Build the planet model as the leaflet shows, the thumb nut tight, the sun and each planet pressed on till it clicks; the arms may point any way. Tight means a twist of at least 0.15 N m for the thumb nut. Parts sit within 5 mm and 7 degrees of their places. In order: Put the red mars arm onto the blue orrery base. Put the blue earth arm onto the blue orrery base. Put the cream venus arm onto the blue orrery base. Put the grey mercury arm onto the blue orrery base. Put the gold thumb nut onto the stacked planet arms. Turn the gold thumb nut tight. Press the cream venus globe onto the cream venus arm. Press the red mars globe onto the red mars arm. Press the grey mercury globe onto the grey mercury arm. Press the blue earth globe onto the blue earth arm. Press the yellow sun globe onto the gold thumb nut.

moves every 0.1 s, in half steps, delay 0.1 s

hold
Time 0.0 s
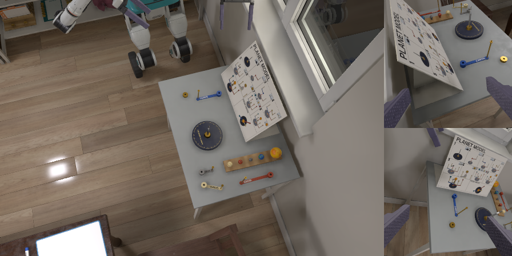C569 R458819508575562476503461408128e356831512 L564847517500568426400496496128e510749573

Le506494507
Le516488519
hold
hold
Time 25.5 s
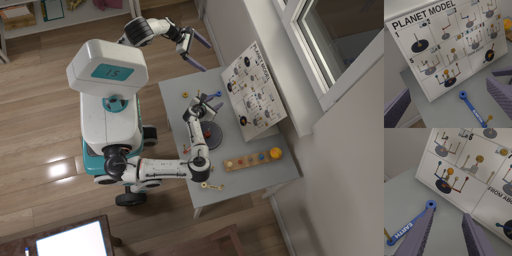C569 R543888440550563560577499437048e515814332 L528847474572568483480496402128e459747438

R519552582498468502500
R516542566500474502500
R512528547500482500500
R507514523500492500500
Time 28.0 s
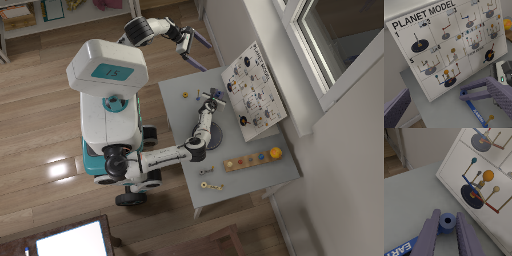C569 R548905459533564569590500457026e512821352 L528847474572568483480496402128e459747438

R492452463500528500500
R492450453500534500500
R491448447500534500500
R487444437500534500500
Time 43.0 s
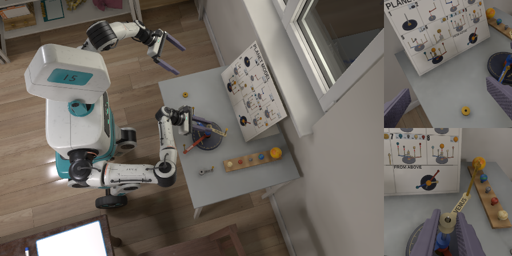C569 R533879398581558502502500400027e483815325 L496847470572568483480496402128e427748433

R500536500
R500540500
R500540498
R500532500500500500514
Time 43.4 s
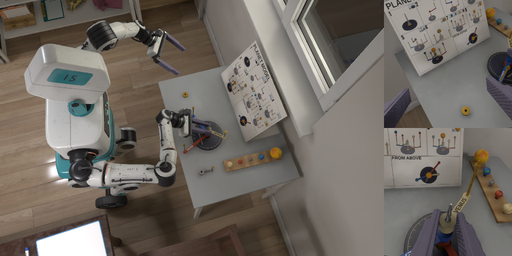C569 R533887398581558502502500400027e483819326 L496847470572568483480496402128e427748433

R500518500
hold
hold
hold
hold
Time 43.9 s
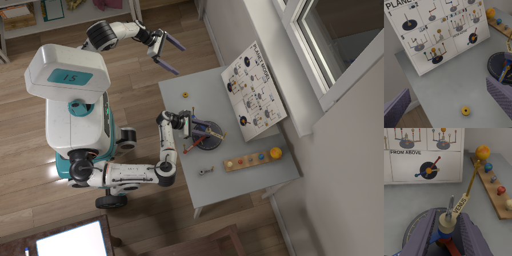C569 R533890398581558502502500400041e482822327 L496847470572568483480496402128e427748433

R500478500
R500454500
R500428500
R499414496500500500507
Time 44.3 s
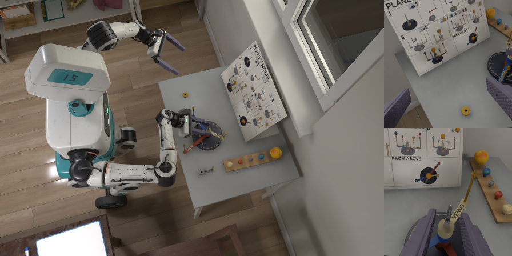C569 R532884398581559502502500400041e483819326 L496847470572568483480496402128e427748433

R497414474
R491428449
R490464420e489464427
R487500405e483484409
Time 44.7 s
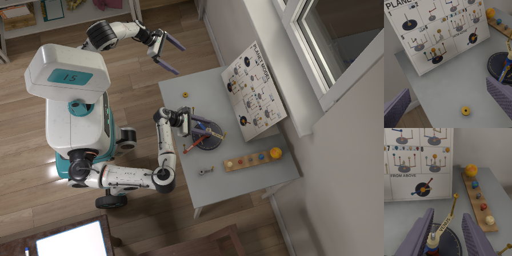C569 R531866390581558502503500400048e482809318 L496847470572568483480496402128e427748433

R485522399
R483530399
R484536401
R484542403
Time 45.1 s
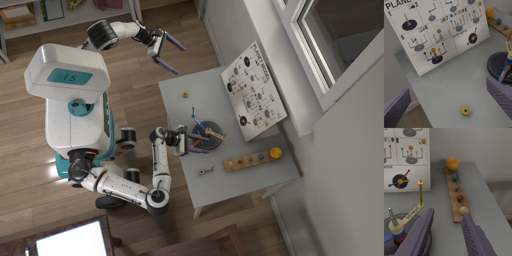C569 R528871368581558503503500400048e477808298 L496847470572568483480496402128e427747433

R487558415
R490574431
R493586455
R497588474
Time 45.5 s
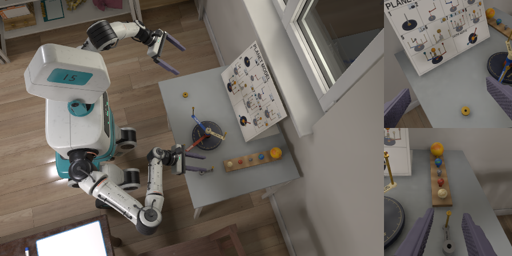C569 R525885351581558502502500400048e469814281 L496847470572568483480496402128e427747433

R498574488
R499552496e507522515
R498528500e506510511
hold
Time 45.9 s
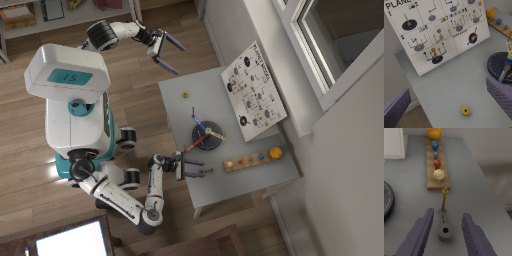C569 R525899349581558502502500400048e469822282 L496847470572568483480496402128e427747433

R500500500
hold
R500502500498500502494
R500514500
R502524500500500500500
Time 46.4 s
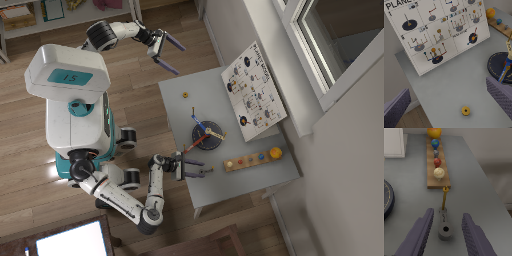C569 R525900349581559502502500400048e469823282 L496847470572568483480496402128e427748433

R500526498
R498522498
R500520500
R500516500
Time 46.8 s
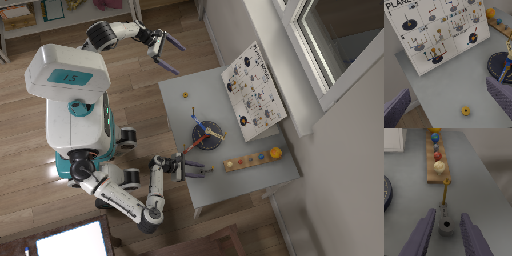C569 R525905349581559502502500400042e469826284 L496847470572568483480496402128e427748433

R500508500
R500504500
hold
R500500500500500500460
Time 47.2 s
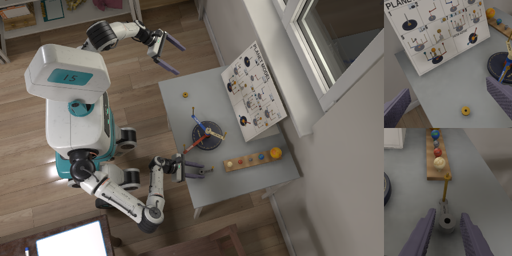C569 R525907349581559502502500400042e469827284 L496847470572568483480496402128e427748433

R500500500500500500460
R500500500500500500460
R500500500500500500464
hold
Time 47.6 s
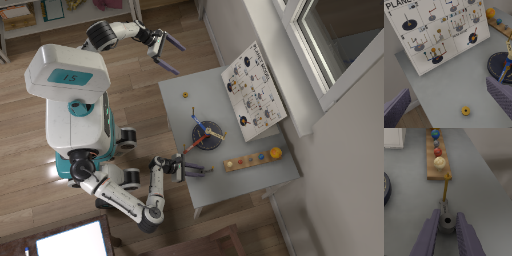C569 R525907349581559502502500400027e469827284 L496847470572568483480496402128e427748433

hold
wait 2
R500478500
R500454502500498500500
R501430506500494500500
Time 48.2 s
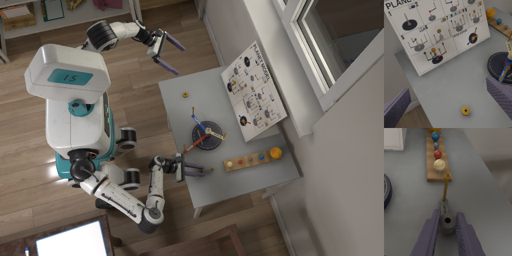C569 R525904349581559502503500400026e469826284 L496847470572568483480496402128e427748433

R502416512500490500500e489448476
R504412532500488500500e501442494
R509416551500490500500e511454514
R511426565500490500500e521460534
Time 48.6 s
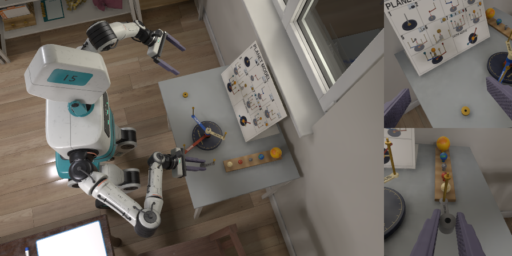C569 R525886354580559508510500401026e468816280 L496847470572568483480496402128e427748433

R513432573500490500500e525464544
R512436579500492500500e528466547
R513440581500492500500e527466552
R513446585500490498500e526468556
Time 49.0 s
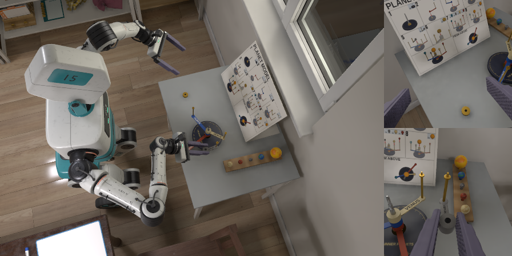C569 R528871370580559513517500401026e473808288 L496847470572568483480496402128e427748433

R514458589502488498500e522478559
R515472591502488500500
R514486587500490500500
R510500569500492500500
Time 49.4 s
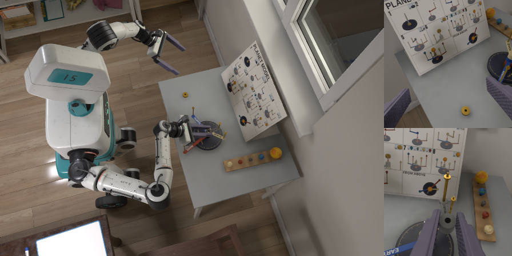C569 R531863389578559520524500403026e478802302 L496847470572568483480496402128e427747433

R506508548502494500500
R503506524502496500500
R502502508
hold
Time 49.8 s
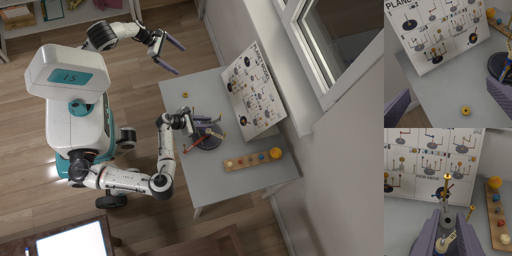C569 R532864398578559523528500404026e481803311 L496847470572568483480496402128e427747433

hold
hold
hold
R500500498
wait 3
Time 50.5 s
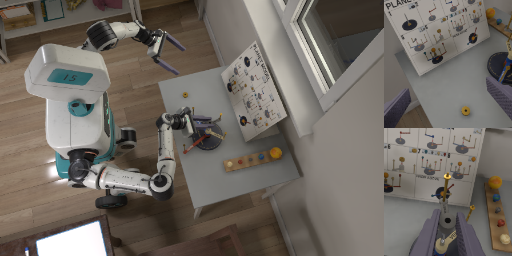C569 R533864398578559523528500404026e481803311 L496847470572568483480496402128e427747433

R500516500
R500530502
R500534502
R500532502
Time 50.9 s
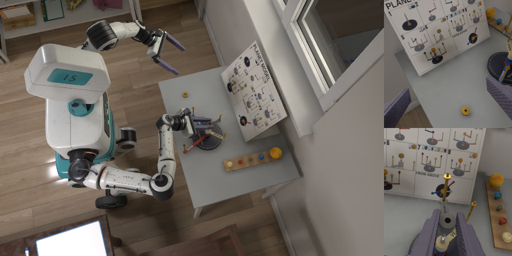C569 R533868398578559523528500404026e481805311 L496847470572568483480496402128e427747433

R498532500
R498532500
R500532500
R500530500
